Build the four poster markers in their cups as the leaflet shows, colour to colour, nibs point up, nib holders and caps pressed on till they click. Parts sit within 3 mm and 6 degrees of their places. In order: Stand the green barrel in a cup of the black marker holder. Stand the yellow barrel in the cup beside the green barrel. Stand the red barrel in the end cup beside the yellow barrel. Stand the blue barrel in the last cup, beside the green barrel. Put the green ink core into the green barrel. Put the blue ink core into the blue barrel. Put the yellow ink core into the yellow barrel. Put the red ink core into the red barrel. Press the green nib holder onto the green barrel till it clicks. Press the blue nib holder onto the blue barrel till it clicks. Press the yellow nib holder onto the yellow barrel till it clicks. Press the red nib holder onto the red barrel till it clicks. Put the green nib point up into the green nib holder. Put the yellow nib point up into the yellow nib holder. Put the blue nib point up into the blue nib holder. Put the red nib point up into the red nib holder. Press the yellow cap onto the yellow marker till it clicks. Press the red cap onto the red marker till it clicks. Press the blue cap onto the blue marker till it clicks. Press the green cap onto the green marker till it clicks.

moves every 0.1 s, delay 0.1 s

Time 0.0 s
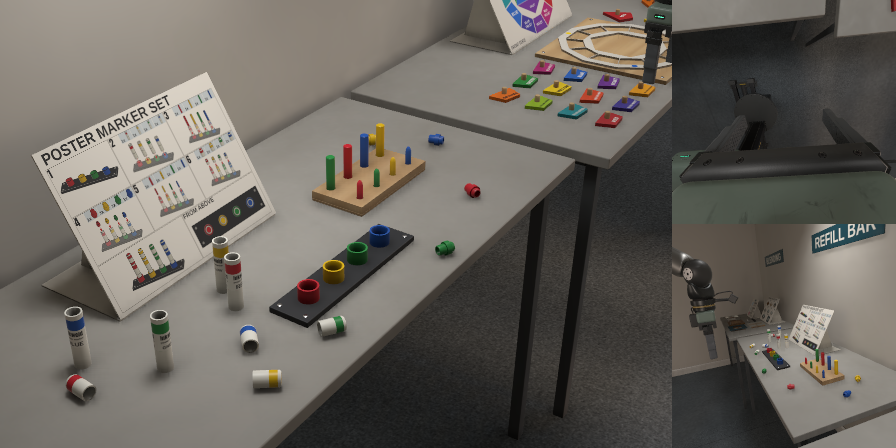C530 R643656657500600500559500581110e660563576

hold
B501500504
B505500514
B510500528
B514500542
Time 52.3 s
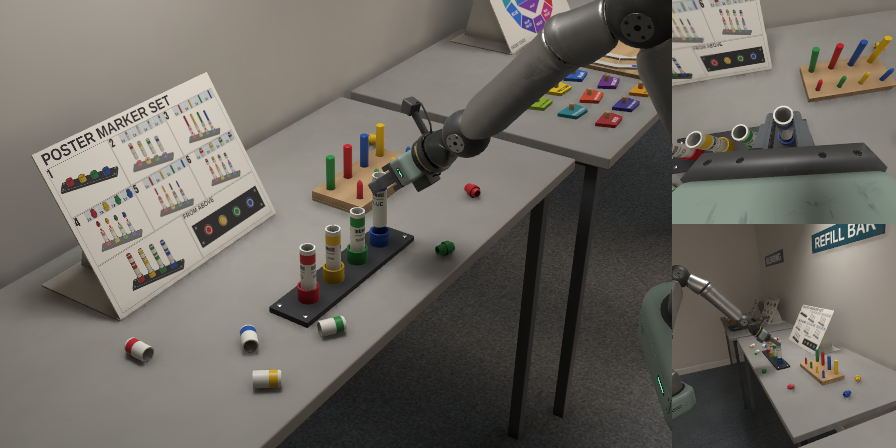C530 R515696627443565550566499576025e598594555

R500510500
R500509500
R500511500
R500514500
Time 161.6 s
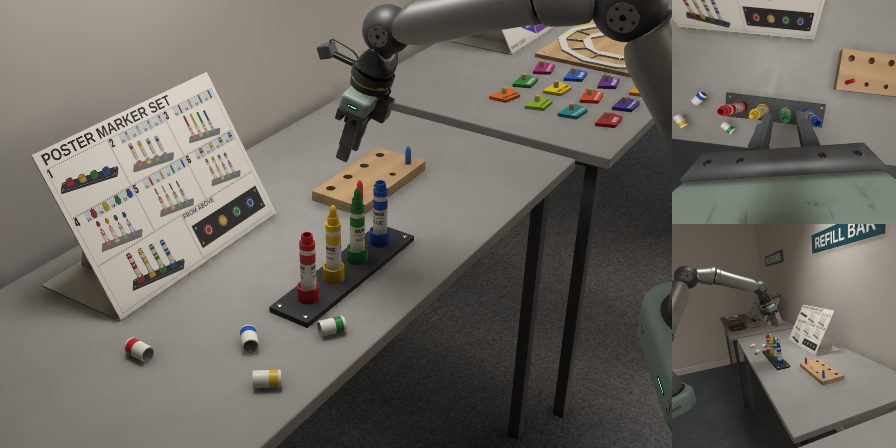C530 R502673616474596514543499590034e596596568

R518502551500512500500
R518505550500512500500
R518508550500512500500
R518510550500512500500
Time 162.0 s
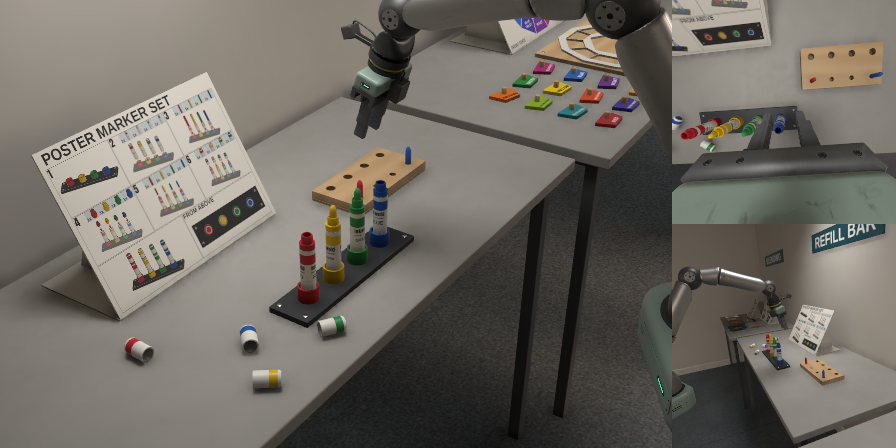C530 R511674639477596518559499580034e596598574

R518513549500512500500
R518515549500512500500e489512517
R518516548500512500500
R517519547501512500500
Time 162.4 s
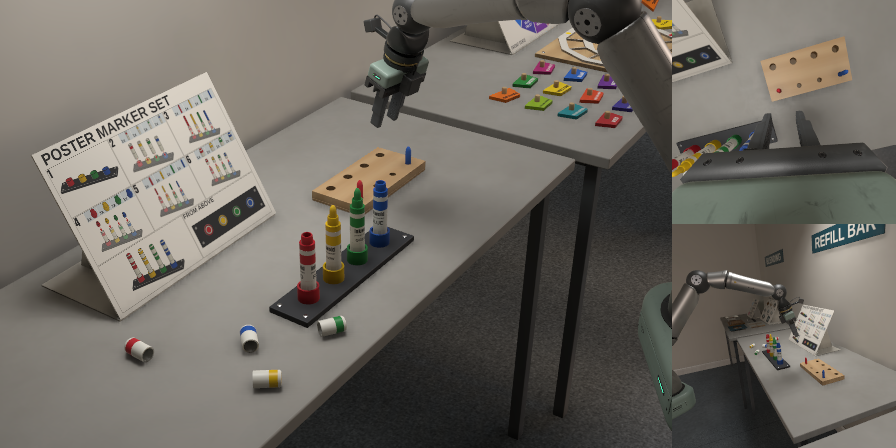C530 R520680661481596521573500568034e592602583

R517521547501512500500
R516522546500512500500
R516525545500512500500
R515528544500512501500
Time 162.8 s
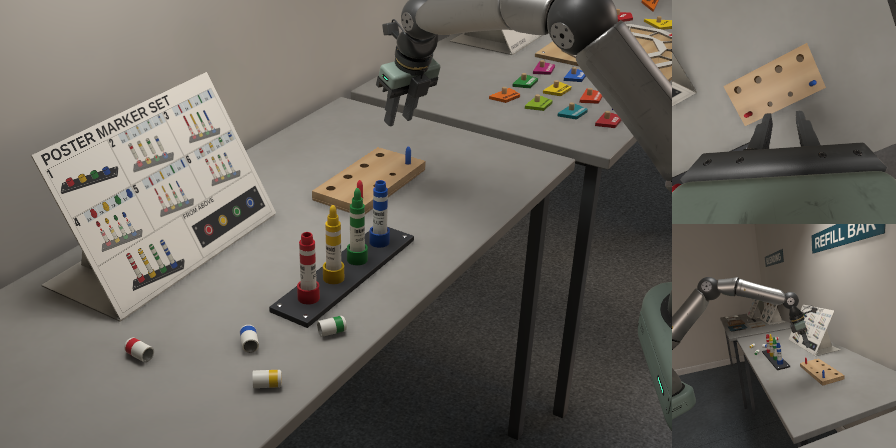C530 R528689682485596525585499553034e588610594

R513532540500511501500
R511534536501510500500
R507531525501506500500
R503525514500503500500
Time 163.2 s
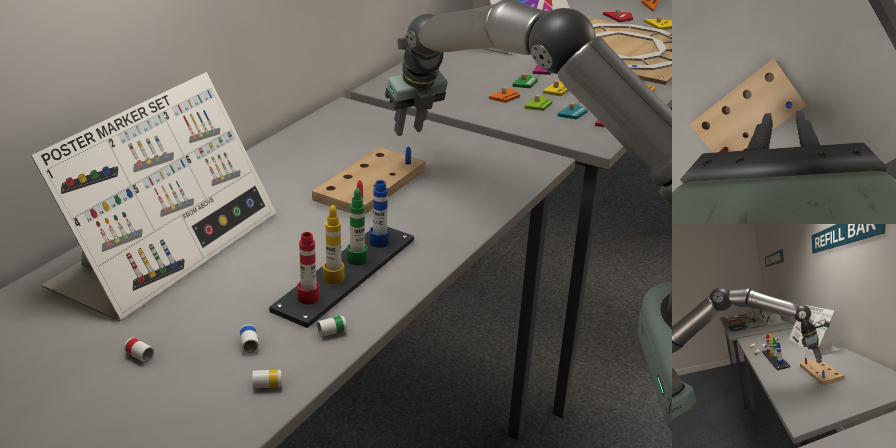C530 R534704698489596527592500539034e584623606

R501513506
R500505501
hold
hold
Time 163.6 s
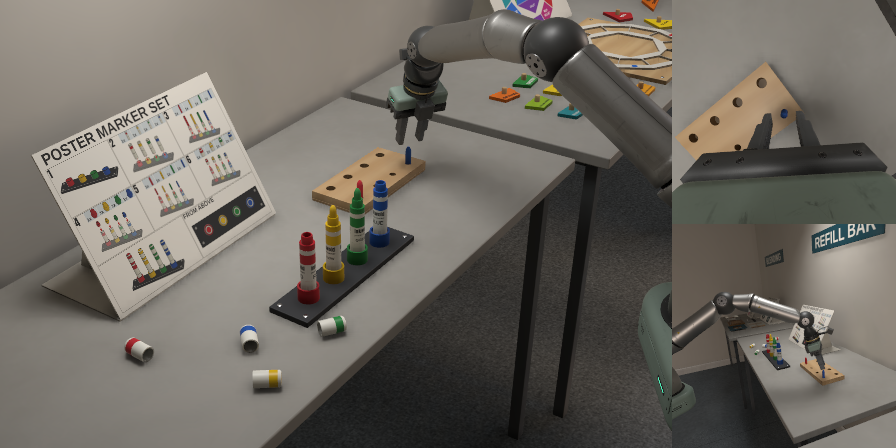C530 R535709701490596527593500537034e583627609

R499507500
R499514501
R499516502
R500513501
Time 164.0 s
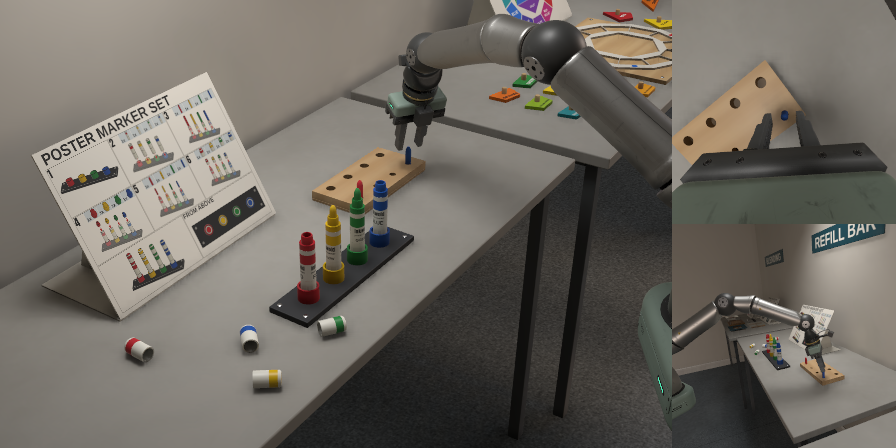C530 R534713701490596527593500537034e583629610

R500509501
R500505501
hold
hold
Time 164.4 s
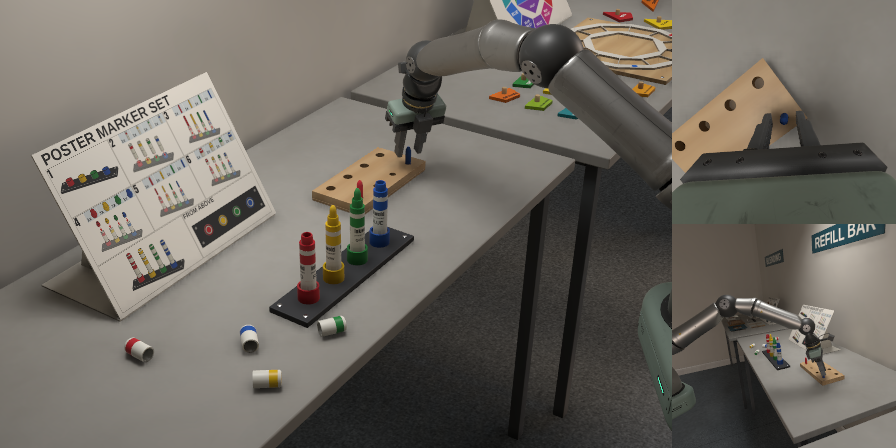C530 R534716701490596527593500537034e582631611

R500500500500500500466
hold
hold
hold
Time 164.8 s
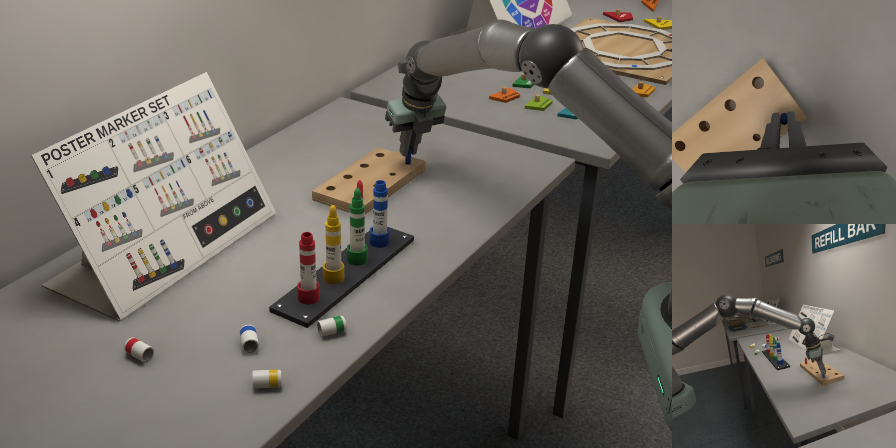C530 R534716701490596527593500537010e582631611

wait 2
R500488500
R500475499500499500500
R499463495500497500500
R497457489500495500500
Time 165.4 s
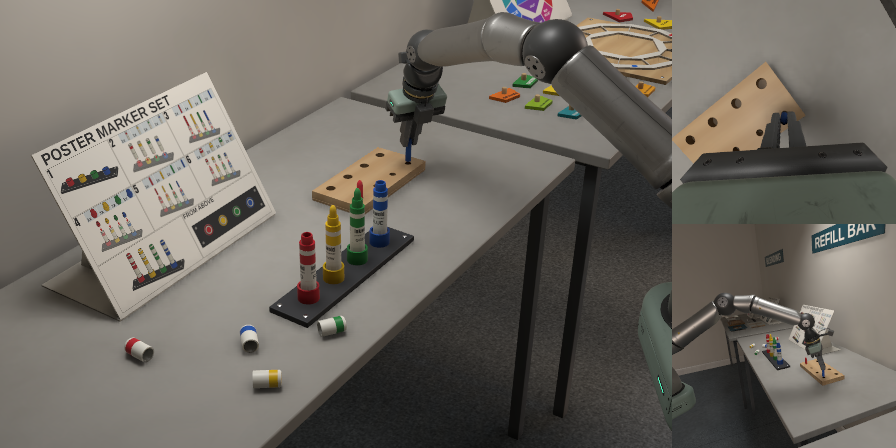C530 R534709701489596527592500538010e583628610

R495458478500492500500
R493463469500490500500
R492468464500489499500
R491473460500488499500
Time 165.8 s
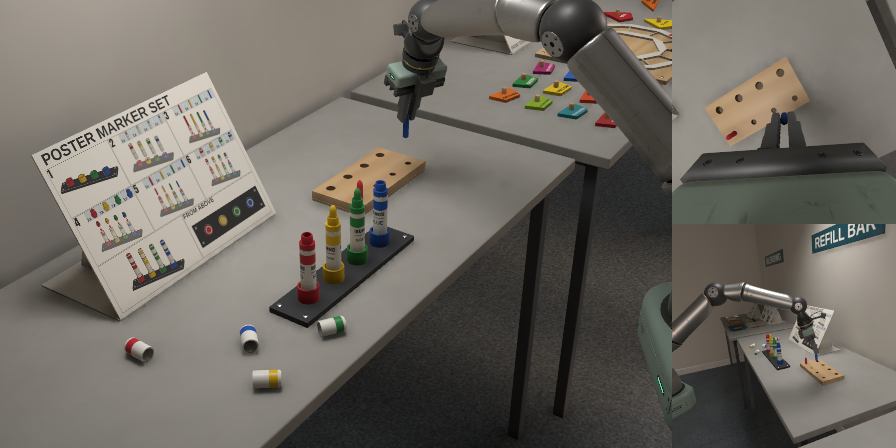C530 R531691690485596526586500550010e587617602

R490478457500488500500
R490480455500489500500
R490483454500489499500
R490486454499488499500
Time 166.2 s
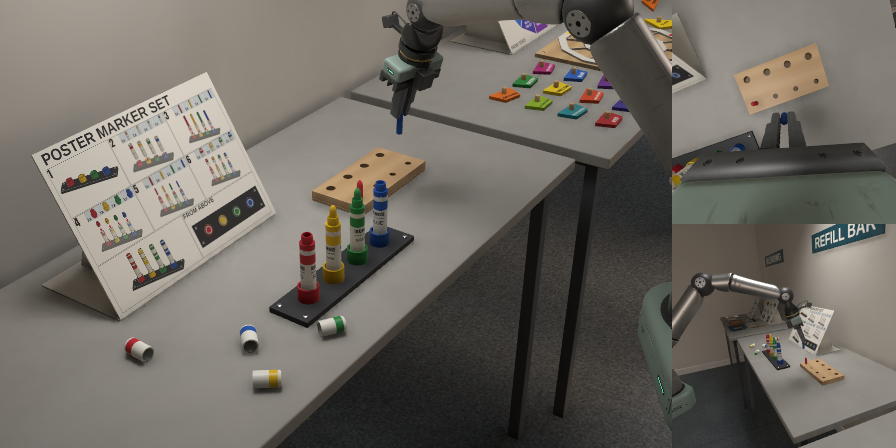C530 R526681671481595523576499565010e592605590

R490488453499488500500
R489491452500489500500
R489494452500489499500
R489497452500488499500
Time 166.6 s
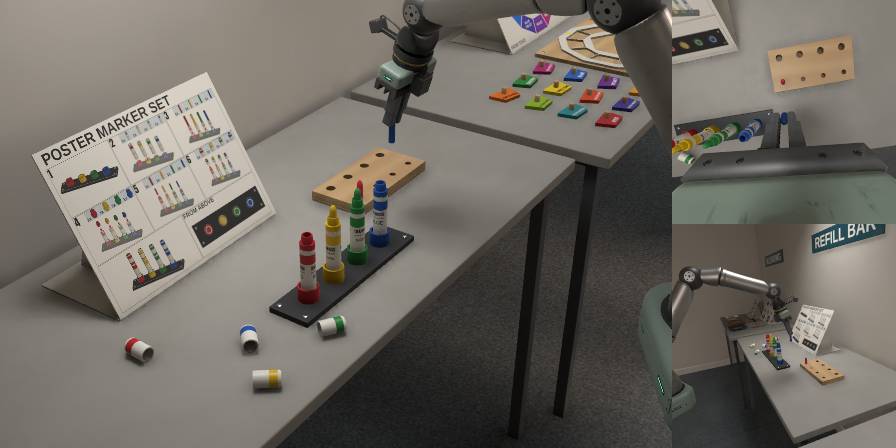C530 R521676650478596520563499577010e598598580

R490501453500489500500
R491506455500490500500
R493512468499493500500
R496514482499497500500
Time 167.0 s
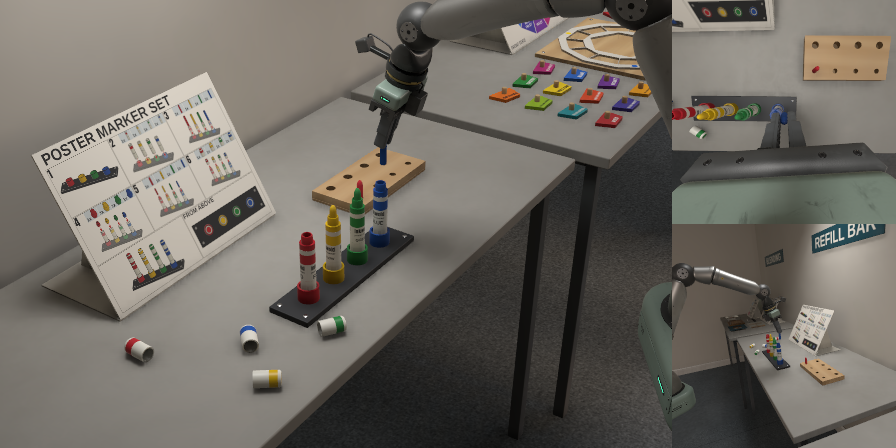C530 R516678630476596516550498587010e601594572

R498510492
hold
hold
hold
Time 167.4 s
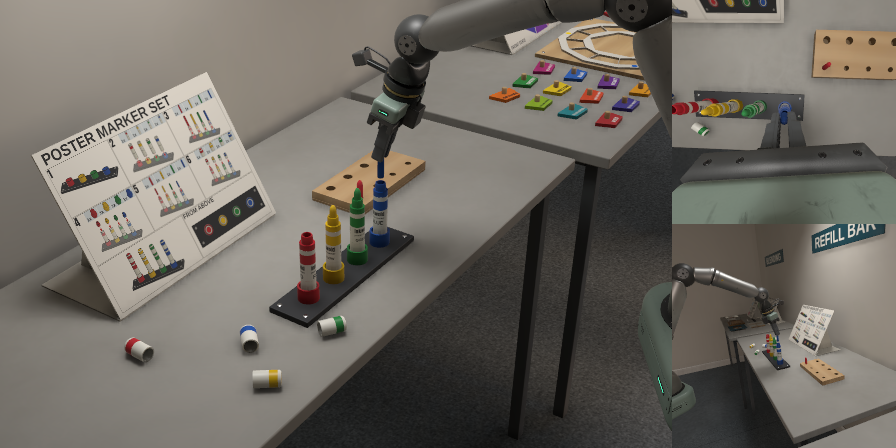C530 R516681626475596515548499587010e601594571

R500504500
R500507500
R500508500
R500508500
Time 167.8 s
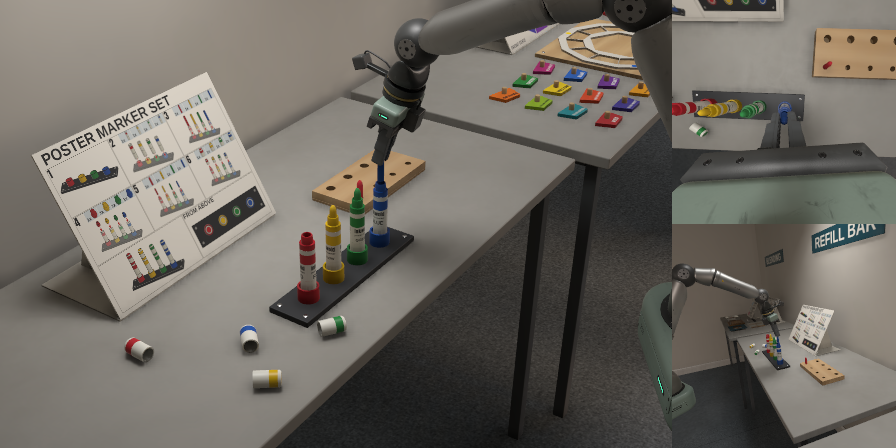C530 R516683626475596515549499587010e600594571

R500511500
R500515500
R500516500
R500514500
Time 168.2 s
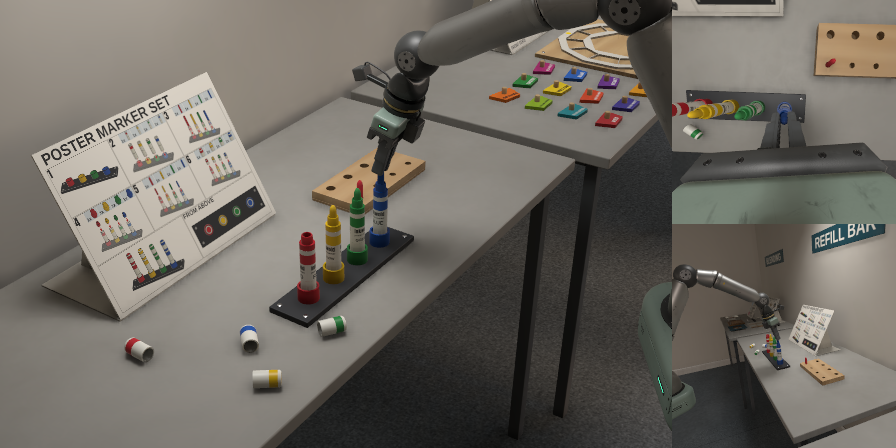C530 R516689626475596515549499587010e599595572

R500508500
R500503500
hold
hold
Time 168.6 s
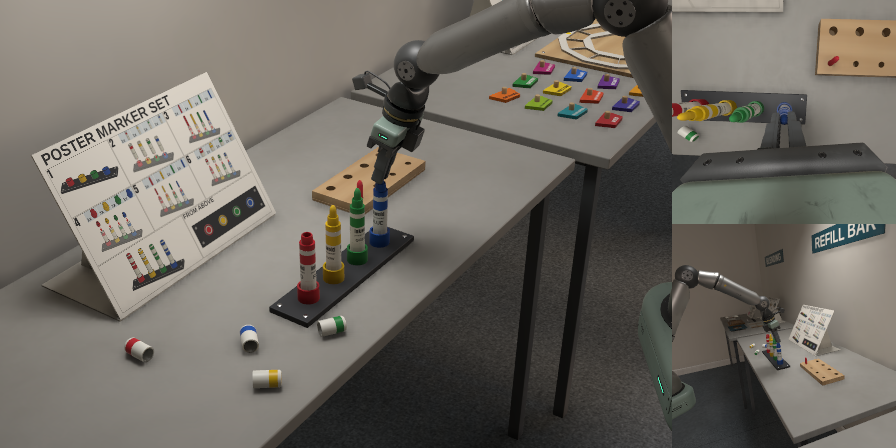C530 R516692626475596515549499587010e597596572

R500500500500500500520
hold
hold
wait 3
R500489501
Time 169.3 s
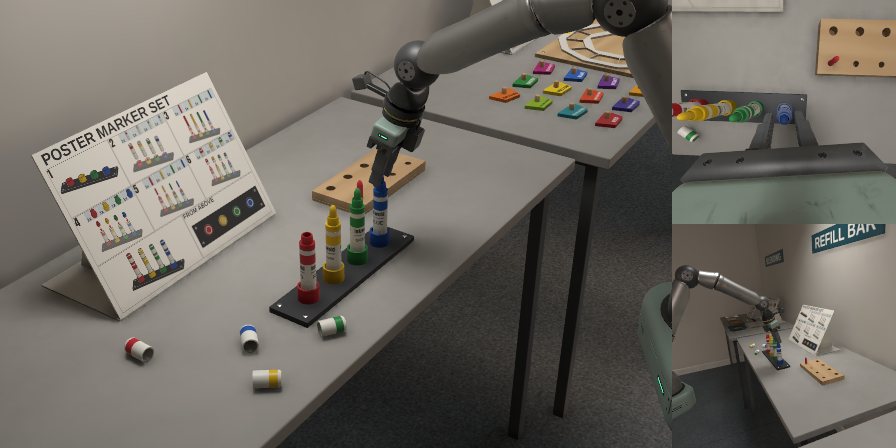C530 R516692626475596515549499587030e597596572

R500476502500501500504
R498467511500505500500
R495468522500509500500
R493484534500510500500
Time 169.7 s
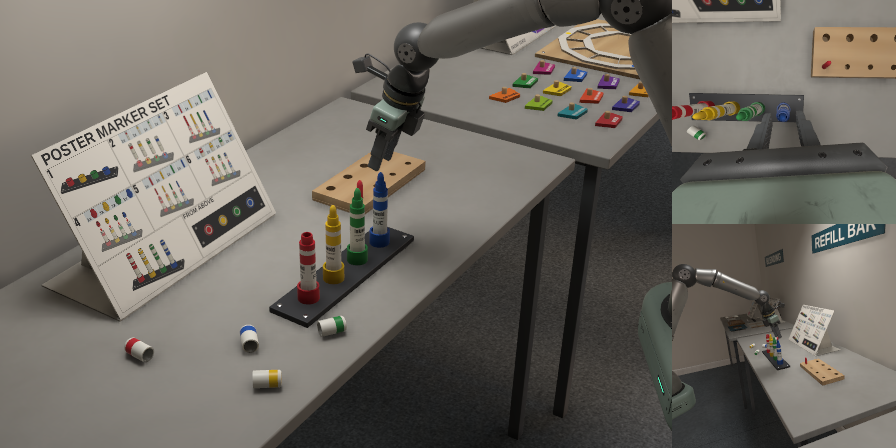C530 R515683629476596516552499586034e599595572

R492503542500510500500
R491518543500511500500
R491527539500511501500
R492533535500511501500
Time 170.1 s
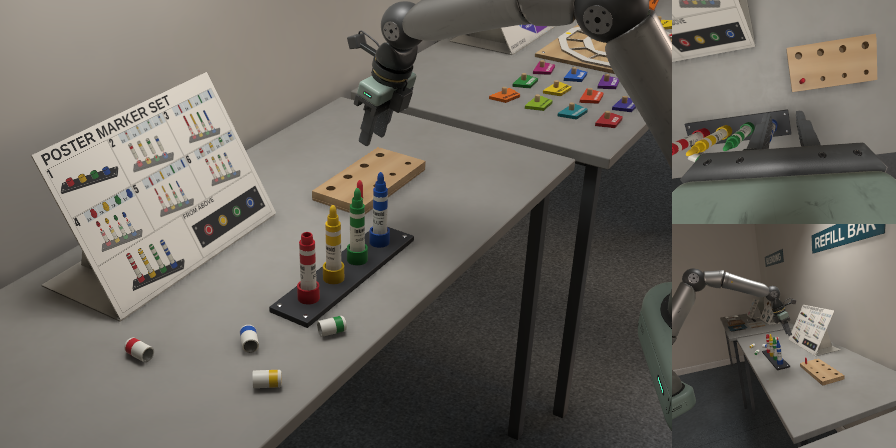C530 R512682646479596519565499576034e592601579

R493536533500511501500
R493539527501510501500
R495540521501509500500
R496533513500506500500
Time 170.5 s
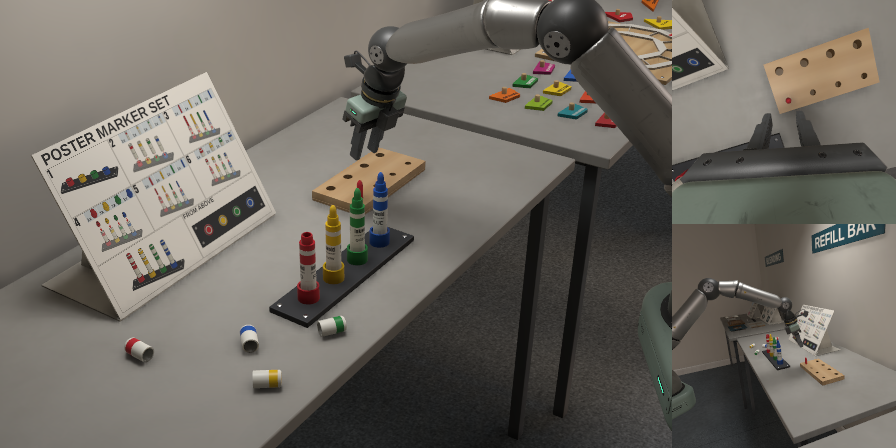C530 R509698660482596523577500564034e582613587

R498523507500504501500
R500512503e494506499
hold
R499500499
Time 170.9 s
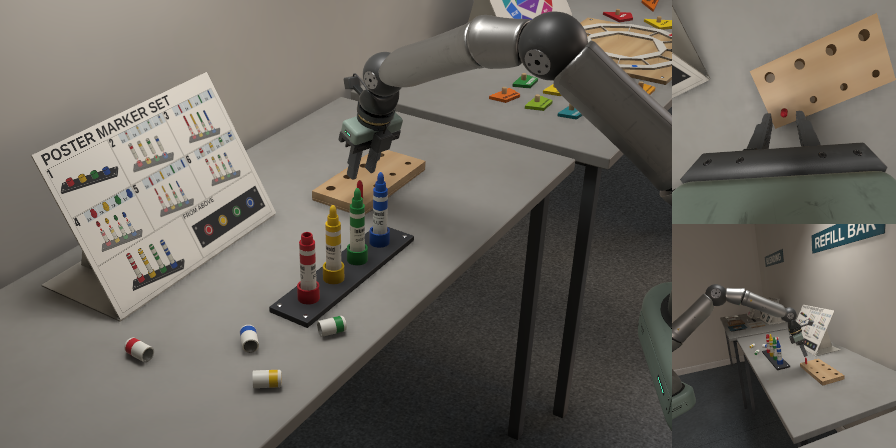C530 R509709664483596524581500559034e577619590

hold
R500501500
R500507501
R499514501
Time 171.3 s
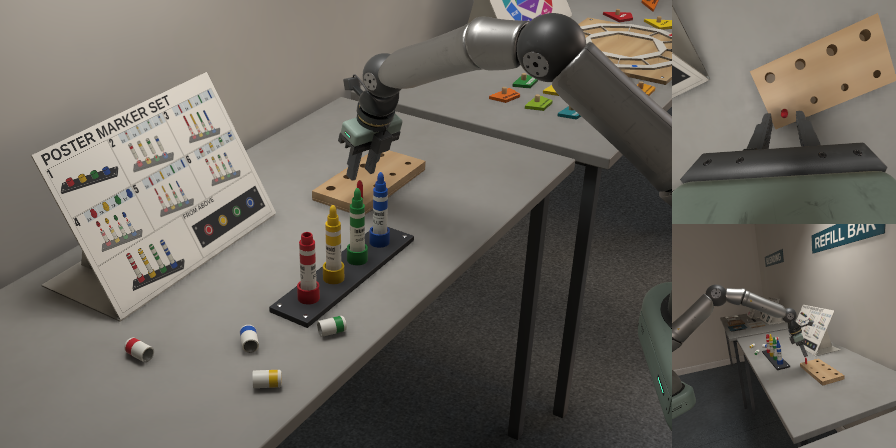C530 R508709664483596524581500559034e576619589

R498516501
R499513501
R499508501
R500505500
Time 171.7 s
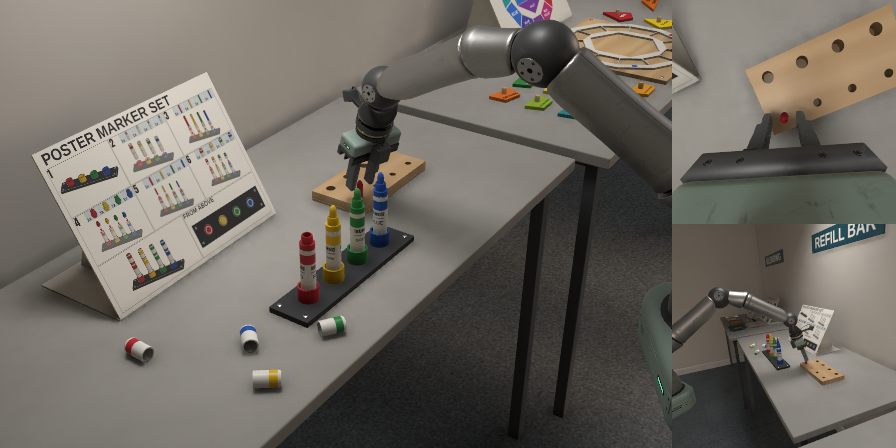C530 R508715665483596524581500559034e575622591

hold
R500501500
R499500500500500500466
hold
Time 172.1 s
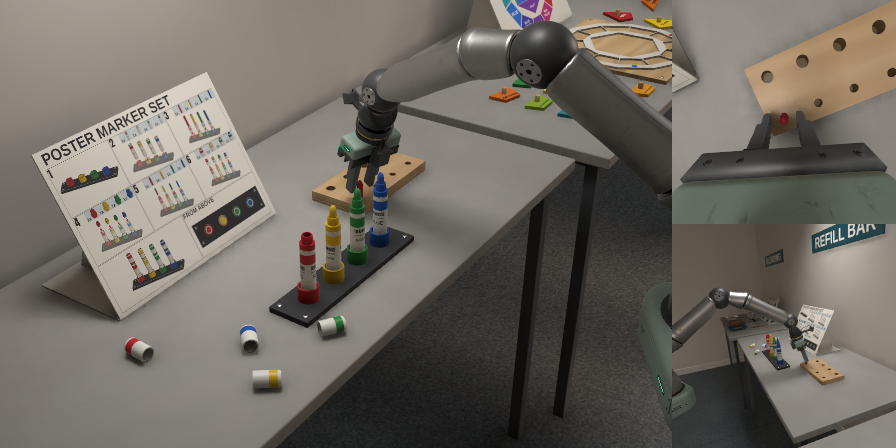C530 R508716665483596524581500559034e574623591

hold
hold
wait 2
R500487500
R500472499500499500500
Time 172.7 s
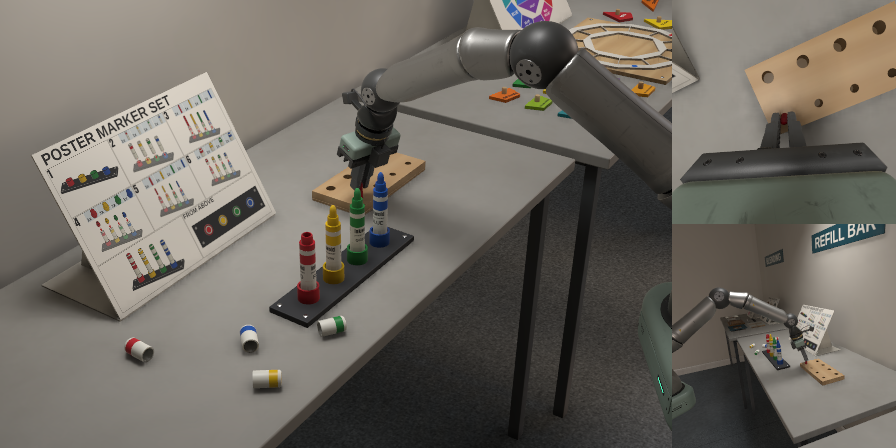C530 R508716665483596524581500559011e574623591

R498460493500497500500
R496456485500494500500
R493457474500491500500
R491463465500488500500
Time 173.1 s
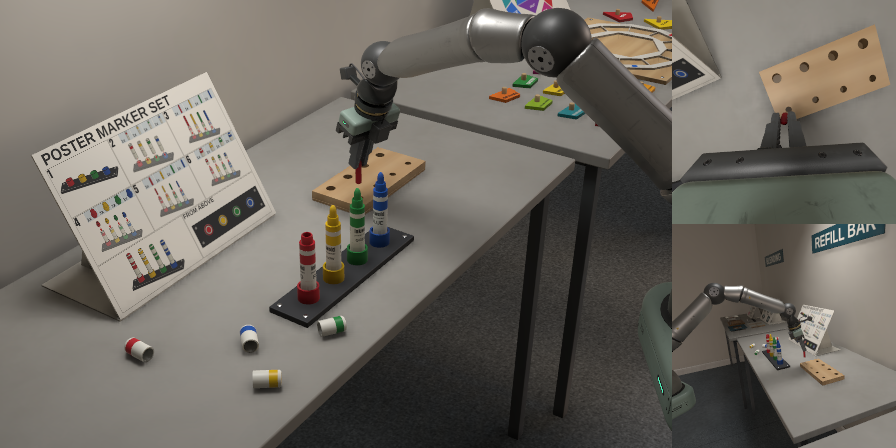C530 R507700661481595523578500563011e579616588

R489470458500487500500
R488475455500487500500
R487478453500487500500
R487481452499487499500
